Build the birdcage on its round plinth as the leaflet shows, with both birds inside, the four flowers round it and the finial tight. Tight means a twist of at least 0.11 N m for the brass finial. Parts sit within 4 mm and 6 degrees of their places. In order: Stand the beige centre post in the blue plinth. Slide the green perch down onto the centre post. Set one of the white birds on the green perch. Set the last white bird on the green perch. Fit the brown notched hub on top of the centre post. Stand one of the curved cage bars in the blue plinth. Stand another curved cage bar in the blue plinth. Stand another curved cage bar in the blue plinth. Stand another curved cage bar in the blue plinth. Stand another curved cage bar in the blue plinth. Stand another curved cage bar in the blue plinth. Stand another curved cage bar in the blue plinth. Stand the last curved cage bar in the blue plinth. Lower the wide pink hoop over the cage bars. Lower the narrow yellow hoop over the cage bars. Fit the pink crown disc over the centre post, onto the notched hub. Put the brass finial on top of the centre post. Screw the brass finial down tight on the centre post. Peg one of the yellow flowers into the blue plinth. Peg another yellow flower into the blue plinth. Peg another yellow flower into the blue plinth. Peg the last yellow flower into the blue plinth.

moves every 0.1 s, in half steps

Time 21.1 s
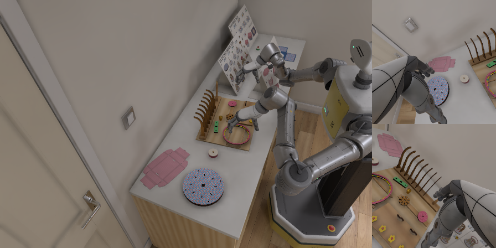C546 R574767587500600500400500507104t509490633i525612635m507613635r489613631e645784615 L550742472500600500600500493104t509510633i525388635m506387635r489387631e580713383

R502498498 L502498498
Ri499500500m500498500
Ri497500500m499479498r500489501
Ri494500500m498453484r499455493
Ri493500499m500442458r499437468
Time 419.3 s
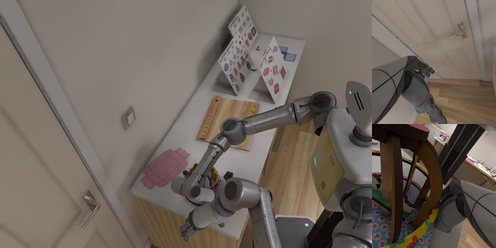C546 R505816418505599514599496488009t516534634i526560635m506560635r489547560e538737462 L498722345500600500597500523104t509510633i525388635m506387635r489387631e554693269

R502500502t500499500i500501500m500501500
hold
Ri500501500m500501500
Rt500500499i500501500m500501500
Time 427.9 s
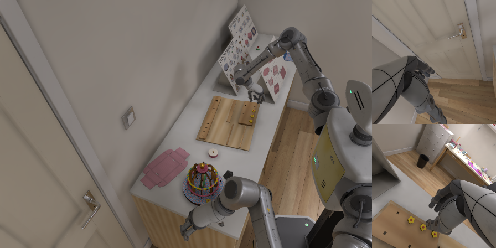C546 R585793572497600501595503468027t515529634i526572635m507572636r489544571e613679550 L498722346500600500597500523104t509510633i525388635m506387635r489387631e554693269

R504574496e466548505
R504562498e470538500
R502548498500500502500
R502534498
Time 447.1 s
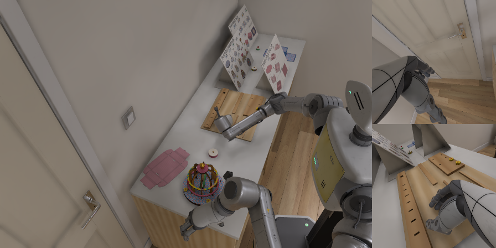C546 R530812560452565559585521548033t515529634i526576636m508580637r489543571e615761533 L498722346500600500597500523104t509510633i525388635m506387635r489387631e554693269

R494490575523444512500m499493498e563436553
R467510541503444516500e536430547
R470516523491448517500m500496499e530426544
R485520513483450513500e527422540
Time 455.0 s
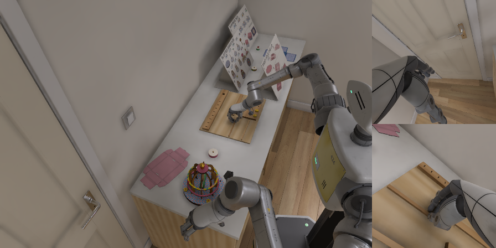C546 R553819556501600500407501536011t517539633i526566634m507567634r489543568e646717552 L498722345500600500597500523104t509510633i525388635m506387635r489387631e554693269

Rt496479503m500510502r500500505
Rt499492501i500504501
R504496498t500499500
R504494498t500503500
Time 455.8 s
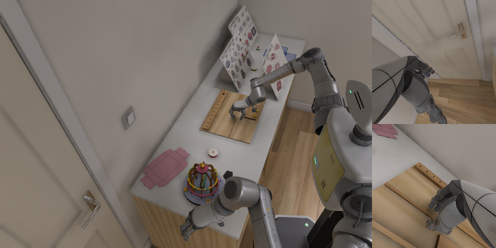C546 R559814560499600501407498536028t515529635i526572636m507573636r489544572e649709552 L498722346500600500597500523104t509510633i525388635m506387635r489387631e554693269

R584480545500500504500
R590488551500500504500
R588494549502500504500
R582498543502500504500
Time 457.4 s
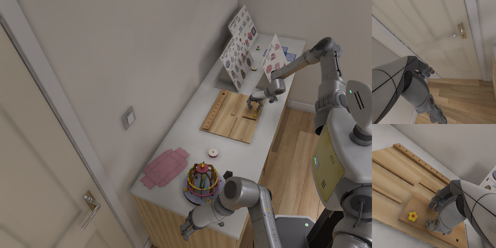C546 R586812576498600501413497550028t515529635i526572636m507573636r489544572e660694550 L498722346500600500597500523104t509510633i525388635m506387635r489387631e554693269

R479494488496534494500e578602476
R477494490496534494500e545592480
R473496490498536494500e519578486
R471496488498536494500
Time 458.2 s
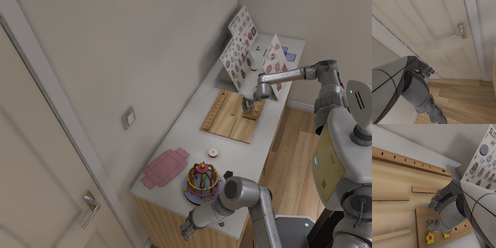C546 R575811571504600492453508588028t515529635i526572636m507573636r489544572e667723546 L498722346500600500597500523104t509510633i525388635m506387635r489387631e554693269

R475498488494534497500
R475500488494534497500
R475500488494536497500
R475500488494536497500e458540499
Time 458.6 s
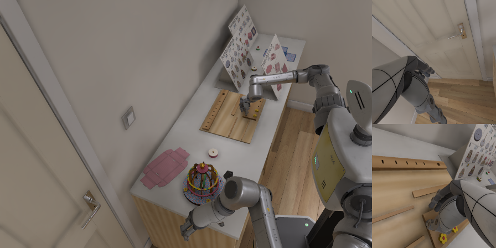C546 R569812569503599486479514597028t515529635i526572636m507573636r489544572e658729547 L498722345500600500597500523104t509510633i525388635m506387635r489387631e554693269

R477502490492534499500
R479504488492534499500
R479506488494536498500
R479506490494536500500
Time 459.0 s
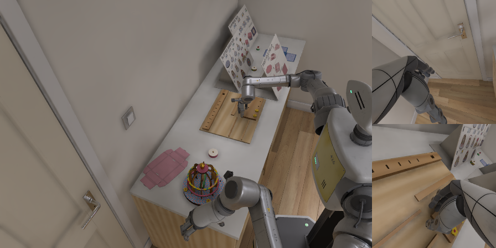C546 R564813567499598481502519598028t515529635i526572636m507573636r489544572e650737546 L498722346500600500597500523104t509510633i525388635m506387635r489387631e554693269

R481512492492534501500
R487516493492532501500
R494516495494528500500e477534488
R500512496496522500500
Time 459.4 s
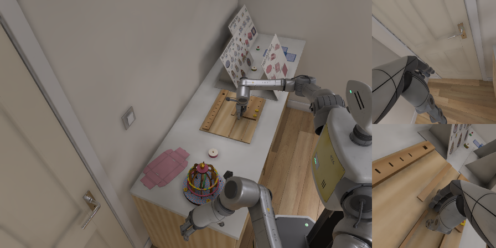C546 R561817565493597475528526592028t515529635i526572636m507573636r489544572e644744544 L498722346500600500597500523104t509510633i525388635m506387635r489387631e554693269

R497506490
R495500484
R493498483
R490498481500502500500
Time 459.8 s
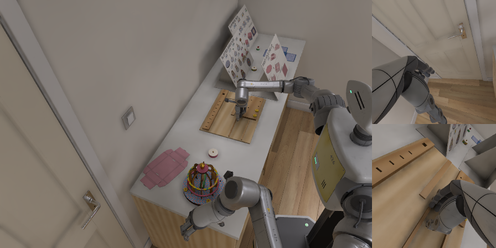C546 R559818563492597476531526592029t515529635i526575636m507573636r489544572e642746543 L498722345500600500597500523104t509510633i525388635m506387635r489387631e554693269

R490498479
R490500479i499495499
R490500479i499494499
R490498481500496500500i499493499
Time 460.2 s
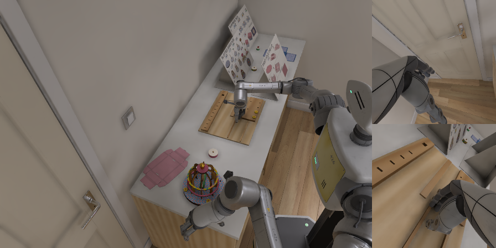C546 R558818560492597476532526591030t515529635i526577636m507573636r489544572e640747543 L498722346500600500597500523104t509510633i525388635m506387635r489387631e554693269

R495490486502490500500
R500480494502482500500i499493498
R508476501504474500500i499494498e515480509
R517474507506470500500i500498499e525474510
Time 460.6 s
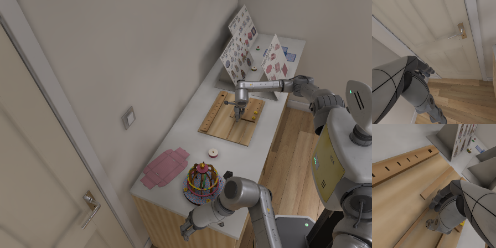C546 R557815559496597477520523595026t515529635i525569634m507573636r489544572e641745544 L498722345500600500597500523104t509510633i525388635m506387635r489387631e554693269

R523476510508466499500i500502501e531466512
R527482510508466499500i501503501
R529486512508466501500i500503501
R529490514508466501500
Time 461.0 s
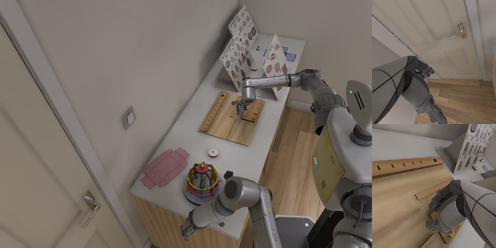C546 R564811562502599484491516598028t515529635i525572635m507573636r489544572e649736547 L498722345500600500597500523104t509510633i525388635m506387635r489387631e554693269

R531492513506466502500i500501500
R531494513506466502500e542466501
R533496513508466503500e542466499
R533496513508466503500e542468497
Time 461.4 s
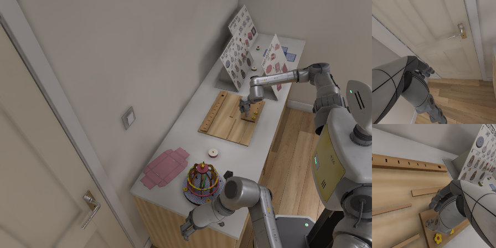C546 R570810566504599490465511593028t515529635i526573635m507573636r489544572e659727547 L498722346500600500597500523104t509510633i525388635m506387635r489387631e554693269

R533496511506466503500
R533498511506466503500
R533500513506466505500
R533500513506466505500
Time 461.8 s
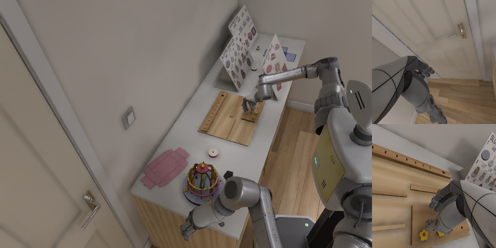C546 R577810569503600496442505581028t515529635i526573635m507573636r489544572e668719546 L498722345500600500597500523104t509510633i525388635m506387635r489387631e554693269

R533500513506468505500
R533502513504468506500
R533500513505466508500
R533500513505466508500
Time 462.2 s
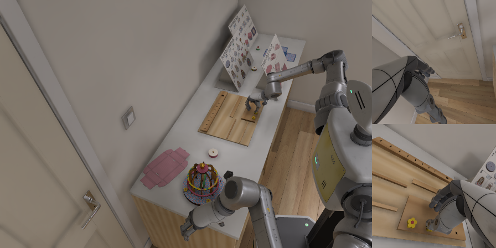C546 R584811572499600501422499563028t515529635i526573635m507573636r489544572e672709546 L498722346500600500597500523104t509510633i525388635m506387635r489387631e554693269

R533502513505468508500
R531502513504468506500
R527500510502474506500
R521500508500480506500
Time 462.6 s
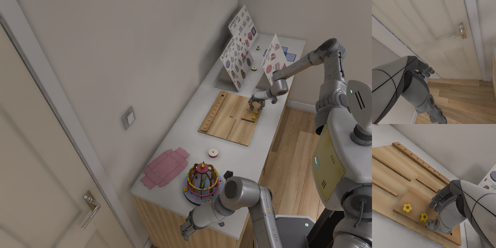C546 R589811575495600503411494546028t515529635i526573635m507573636r489544572e665695548 L498722346500600500597500523104t509510633i525388635m506387635r489387631e554693269

R512500505500488502500
hold
hold
hold
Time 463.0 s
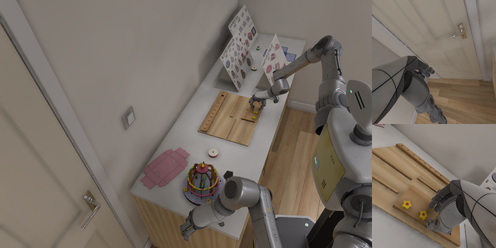C546 R591812576494600503409493541028t515529635i526573635m507573636r489544572e661692549 L498722345500600500597500523104t509510633i525388635m506387635r489387631e554693269

R495496492500510500500
R485496489498518498500
R479496488498526494500
R475496486497530492500
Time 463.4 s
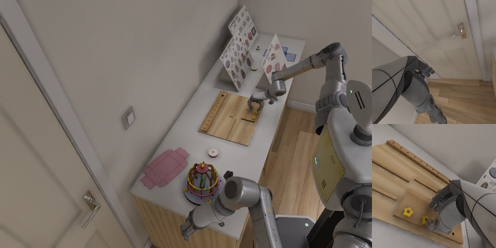C546 R587812574497600502415496552028t515529635i526573635m507573636r489544572e669700547 L498722345500600500597500523104t509510633i525388635m506387635r489387631e554693269

R475496486496532494500e544596476
R473496486496534494500e517582485
R471496486496536494500
R471496486496536494500
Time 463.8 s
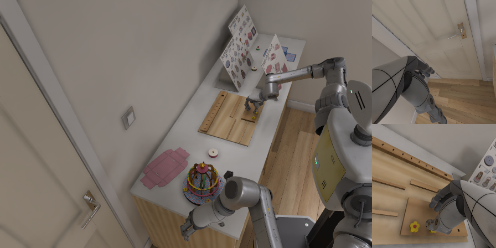C546 R581811571502600497434503575028t515529635i526573635m507573636r489544572e674718544 L498722345500600500597500523104t509510633i525388635m506387635r489387631e554693269

R471496486496534494500
R473496486496534496500
R473496486496534496500
R473498486494534495500e458542503
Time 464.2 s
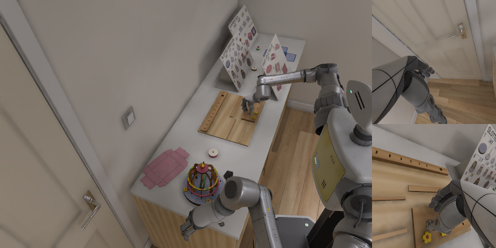C546 R575811569503600493453508588028t515529635i526573635m507573636r489544572e667727544 L498722346500600500597500523104t509510633i525388635m506387635r489387631e554693269

R473500486494534497500
R473500484494534497500
R473500486494534497500
R475500486494534498500
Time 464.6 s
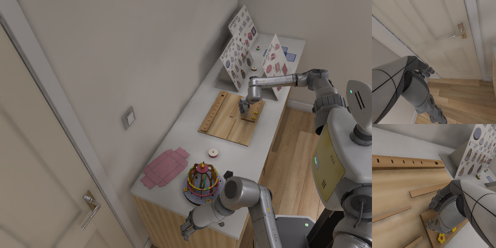C546 R568812565502599486482514597028t515529635i526573635m507573636r489544572e658735545 L498722345500600500597500523104t509510633i525388635m506387635r489387631e554693269

R475500486492534499500
R475502486492534499500
R473506486492534499500e453540492
R475508488494532500500e455542490
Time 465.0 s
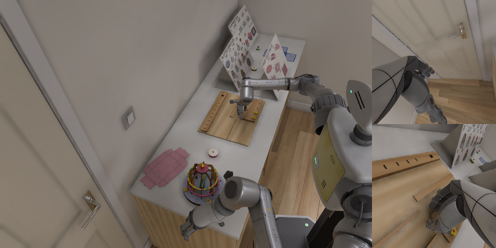C546 R562813562498598479508521598028t515529635i526573635m507573636r489544572e648743544 L498722345500600500597500523104t509510633i525388635m506387635r489387631e554693269

R479512488494532500500
R485514489494532500500
R491516493494528500500
R498516496496520502500
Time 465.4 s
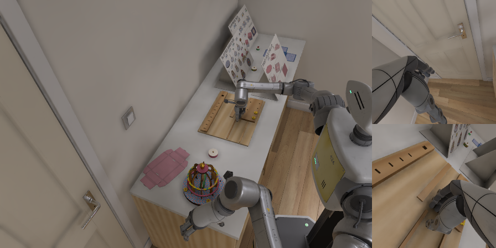C546 R558817561493597476530525592028t515529635i526573635m507573636r489544572e642749542 L498722345500600500597500523104t509510633i525388635m506387635r489387631e554693269

R497508492498510502500
R497500486500504500500
R495498484
R493498485e488496503
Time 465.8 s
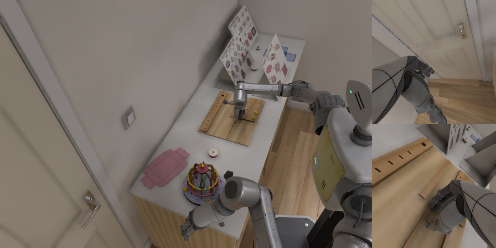C546 R557818559492597476533525591029t515529635i526574635m507573636r489544572e640751541 L498722345500600500597500523104t509510633i525388635m506387635r489387631e554693269

R493496483e488490505
R493496483500498500500e489490507
R495490488500490500500i500493500
R500482496502482500500i500493500
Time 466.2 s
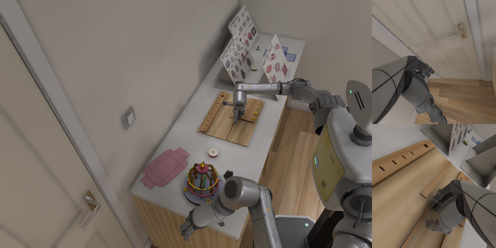C546 R556817557493597476530525592030t515529635i526578636m507573636r489544572e639748543 L498722346500600500597500523104t509510633i525388635m506387635r489387631e554693269

R508474501504474500500i499492499
R517472507506468500500i499494499
R525476512508466499500i500500499
R529484514508466499500i500502500
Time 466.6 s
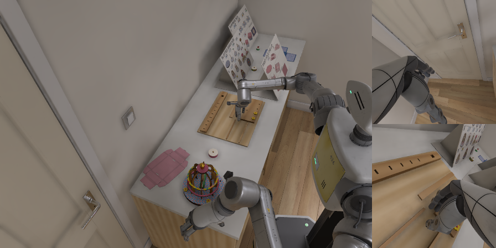C546 R560812559499598481505519598027t515529635i525570635m507573636r489544572e644741546 L498722345500600500597500523104t509510633i525388635m506387635r489387631e554693269

R531488513508466499500i500503500e541466507
R531490515506466502500e542470503
R531492515506466502500
R531494513508464501500
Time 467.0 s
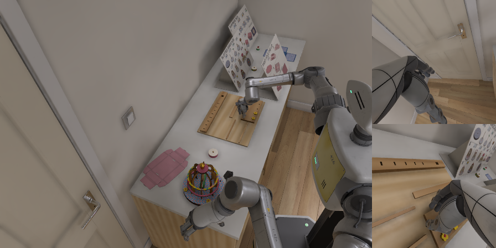C546 R566810563503599486479514597028t515529635i525572635m507573636r489544572e653732547 L498722345500600500597500523104t509510633i525388635m506387635r489387631e554693269

R533496513508464503500
R533496515508466503500
R533496513506466503500
R533498513506466505500
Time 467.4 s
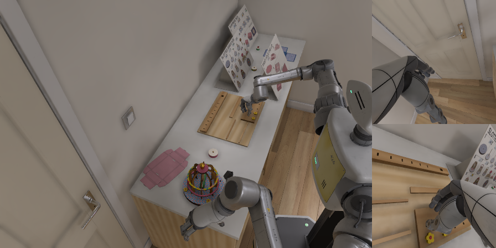C546 R573810566504600493453508588028t515529635i525572635m507573636r489544572e662723547 L498722345500600500597500523104t509510633i525388635m506387635r489387631e554693269

R533500515506466505500e540470493
R533498515506466505500
R535500515506466505500
R535502515504466506500
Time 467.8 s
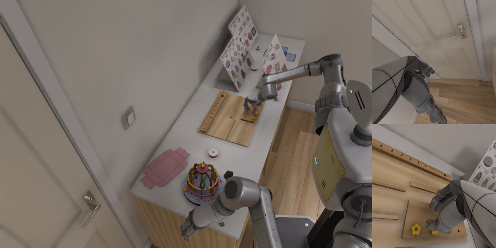C546 R580811570502600499431502573028t515529635i525572635m507573636r489544572e670714546 L498722345500600500597500523104t509510633i525388635m506387635r489387631e554693269

R533502515504466506500
R533502515505466508500
R533502515505468508500
R533502515505470508500
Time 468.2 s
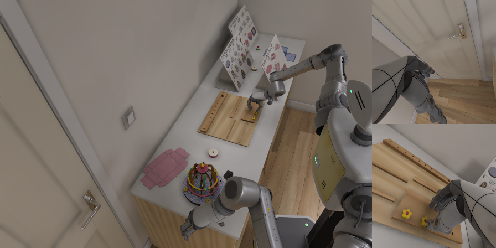C546 R586811574497600502417497555028t515529635i525572635m507573636r489544572e670702547 L498722346500600500597500523104t509510633i525388635m506387635r489387631e554693269

R529500512502474506500
R521500508500480504500
R512498503500488502500
hold
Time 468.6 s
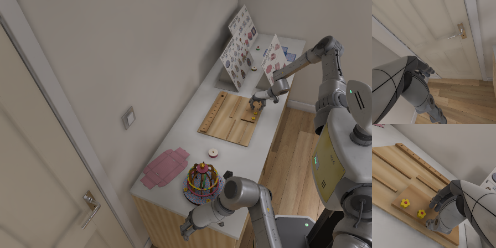C546 R591812576494600503409493541028t515529635i525572635m507573636r489544572e661692549 L498722346500600500597500523104t509510633i525388635m506387635r489387631e554693269

hold
hold
R497500490
R493504483
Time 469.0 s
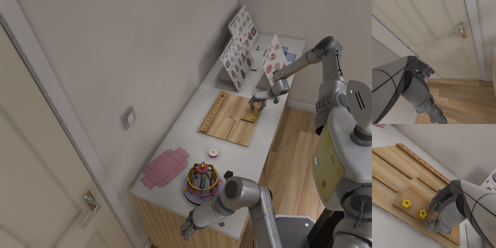C546 R590812575494600503409493541028t515529635i525572635m507573636r489544572e662692549 L498722345500600500597500523104t509510633i525388635m506387635r489387631e554693269

R492510479
R494516478
R497516486
R500514494
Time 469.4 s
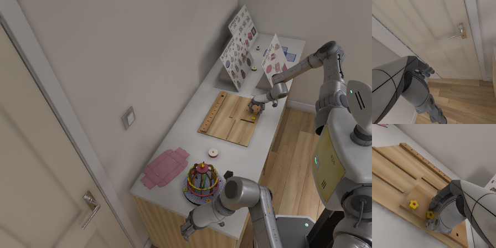C546 R589816572494600503409493541028t515529635i525572635m507573636r489544572e665699548 L498722345500600500597500523104t509510633i525388635m506387635r489387631e554693269

R502508496
hold
hold
R502498498
Rt501505500i500497500m500496500
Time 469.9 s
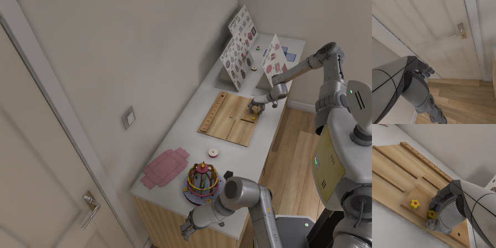C546 R588817571494600503409493541028t515529635i525572635m507573635r489544572e666700548 L498722345500600500597500523104t509510633i525388635m506387635r489387631e554693269

Rt501506500i500495500m500495500
Rt501506500m500495500
Rt501506500i500495500m500495500
Rt501506500i500495500m500495500
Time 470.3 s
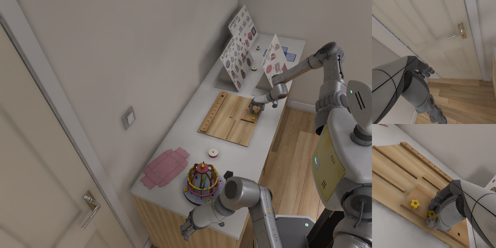C546 R589817571494600503409493541017t516534635i525567635m507568636r489544572e666700548 L498722345500600500597500523104t509510633i525388635m506387635r489387631e554693269

Rt500502499i500495500m500495500
Ri500495500m500495500
Ri500501500m500494500
Ri500501500m500494500
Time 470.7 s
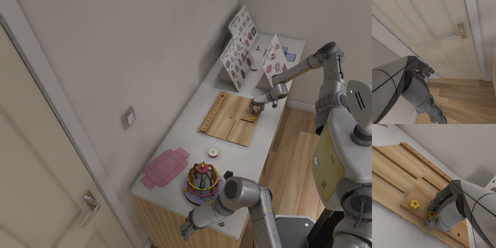C546 R588816572494600503409493541013t516533635i526564636m507562636r489544572e666700548 L498722345500600500597500523104t509510633i525388635m506387635r489387631e554693269

Ri500498499m500499499
Rt501512497i499493498m500496497r500500498
Rt502522493i498488496m500491495r500500497
Rt503527490i498487496m499487494r500500497
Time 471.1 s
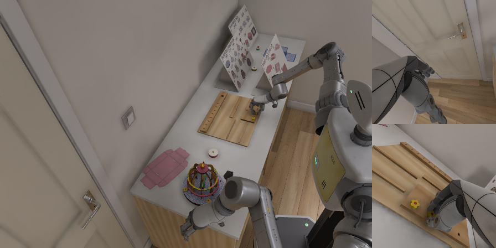C546 R589817571494600503409493541010t516535634i526561635m507562635r489544569e666700548 L498722345500600500597500523104t509510633i525388635m506387635r489387631e554693269

Rt503526490r500500497
Rt503526490r500500497
Rt502526490r500500497
R502496498t502525490r500500497
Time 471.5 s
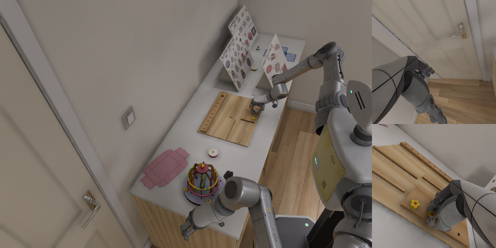C546 R589817571494600503409493541009t516536634i526561635m506561635r489544566e666700548 L498722345500600500597500523104t509510633i525388635m506387635r489387631e554693269

R502488498t502525490r500501497
R500486498t502525490i497488495r500501497
Rt502525491r500501497
R502496498t502525491
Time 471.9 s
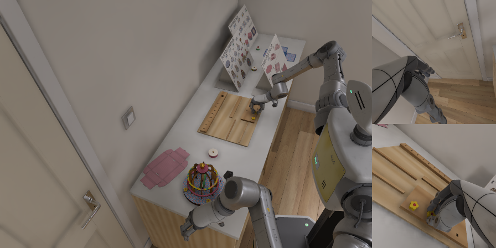C546 R588815571494600503409493541009t516536634i526561635m506561635r489545562e666699548 L498722345500600500597500523104t509510633i525388635m506387635r489387631e554693269

Rt502525490r500501498
Rt502525490m500489494
R502494500t502525490r500501499
R502488500t502525490
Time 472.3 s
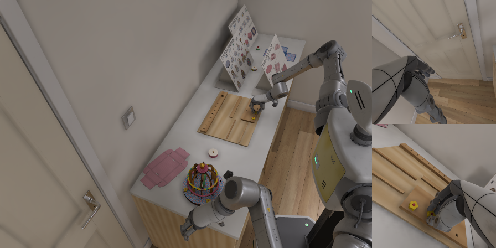C546 R588814572494600503409493541009t516536634i526561635m507561635r489546560e666698548 L498722346500600500597500523104t509510633i525388635m506387635r489387631e554693269

R498484494t502525490
R487484485t502525491
R472484472t502525491
R454484456498498502500t502525491
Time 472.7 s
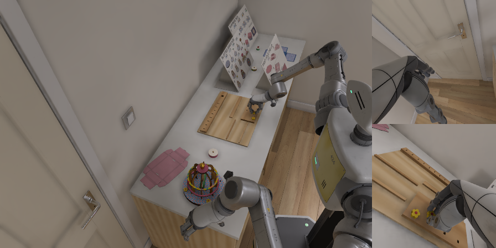C546 R584811567494600503409493541009t516536634i526561635m507561635r489546560e667699548 L498722345500600500597500523104t509510633i525388635m506387635r489387631e554693269

R439486443498496502500t502525491m499489495
R429488436498494502500t502525490
R424486432498494502500t502525490
R424486430496494502500t502525490
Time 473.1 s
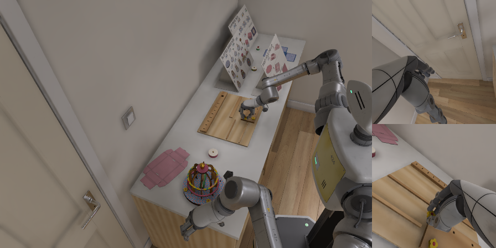C546 R567809553492600501408493538009t516536634i526561635m506561635r489546560e667710548 L498722346500600500597500523104t509510633i525388635m506387635r489387631e554693269

R426488430496494502500t502525491
R424488430496492502500t502525491i497487495
R424488430t502525491e448556504
R424486432498494500500t502525491e448562500
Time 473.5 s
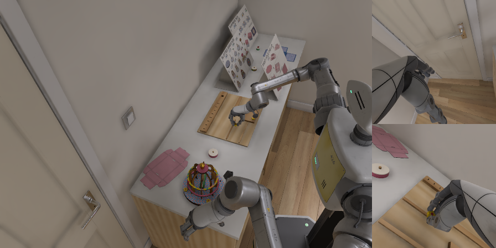C546 R550807538492600498406493534009t516536634i526561635m506561635r489546560e657722549 L498722346500600500597500523104t509510633i525388635m506387635r489387631e554693269

R426486430496492502500t502525491
R426488430496494502500t502525491
R426490430496494502500t502525491
R424490430496494502500t502525491
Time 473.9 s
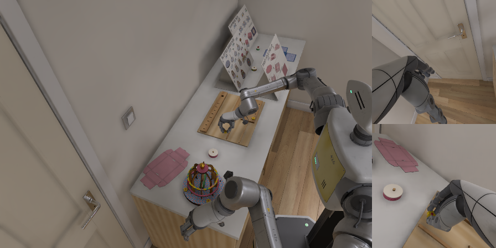C546 R533805523491599495405493529009t516536634i526561635m506561635r489546560e644735548 L498722345500600500597500523104t509510633i525388635m506387635r489387631e554693269

R426490430498494502500t501525490
R426492428496494502500t501525490e422558478
R428494428496494502500t501525490e421558472
R430494427496494502500t501525491e419552468
